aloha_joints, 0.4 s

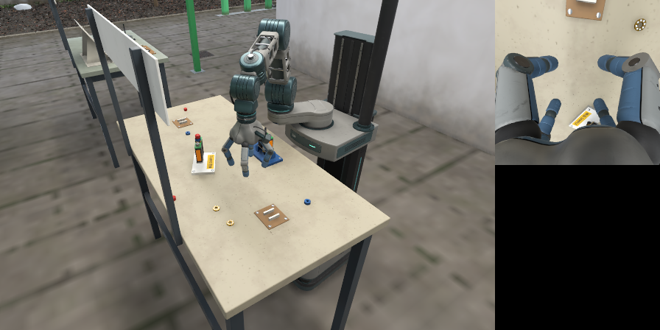R joints 27 -59 18 96 -1 67 78, 536 134 132, -1 0 -100, 71 -71 -1, 90, tips 0 -53 158, 55 0 158, 0 56 158, -58 0 158. Torso joints 575. Base. Camera 1042 828 732, -48 -66 -58, -80 60 -2
[0.469, -1.031, 0.313, 1.668, -0.010, 1.172, 1.354, 0.56, 0.000, -0.053, 0.158, 0.055, 0.000, 0.158, 0.000, 0.056, 0.158, -0.058, 0.000, 0.158, 0.575, 0.000, 0.000, 0.000]

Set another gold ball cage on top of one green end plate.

[0.278, -0.804, 0.662, 1.232, 0.001, 1.246, 1.307, 0.34, 0.000, -0.033, 0.158, 0.035, 0.000, 0.158, 0.000, 0.037, 0.158, -0.038, 0.000, 0.158, 0.574, 0.000, 0.000, 0.000]
